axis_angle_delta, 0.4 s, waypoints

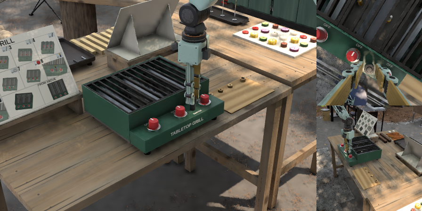R 713 128 149, 0 0 -100, 41 -91 0, 40. Base. Camera -402 1243 1043, 66 -55 -51, -65 -76 -2

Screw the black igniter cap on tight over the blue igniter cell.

position: 0.0 0.0 0.0; rotation: 0.00 0.00 1.00 23.5
base: 0.0 0.0 0.0
